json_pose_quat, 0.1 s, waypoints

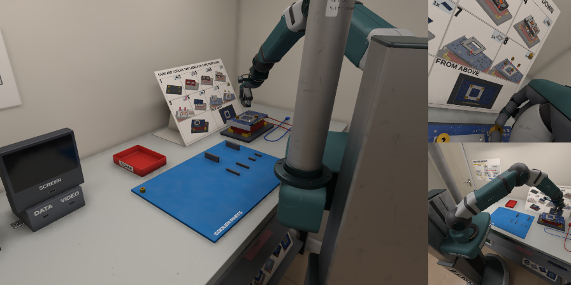R 673 401 100, 0 0 -100, 85 53 0, 3, tips 18 32 107, 19 56 109, 7 45 63. Base. Camera -473 200 478, 87 25 -43, 29 -96 2
{"arm": {"position": [0.673, 0.401, 0.100], "rotation": [0.000, 0.484, 0.875, -0.001], "gripper": 0.003, "thumb": [0.018, 0.032, 0.107], "index": [0.019, 0.056, 0.109], "middle": [0.007, 0.045, 0.063]}, "base": [0.000, 0.000, 0.000]}

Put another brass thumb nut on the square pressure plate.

{"arm": {"position": [0.675, 0.400, 0.086], "rotation": [0.000, 0.485, 0.874, -0.003], "gripper": 0.000, "thumb": [0.017, 0.034, 0.105], "index": [0.020, 0.049, 0.106]}, "base": [0.000, 0.000, -0.001]}
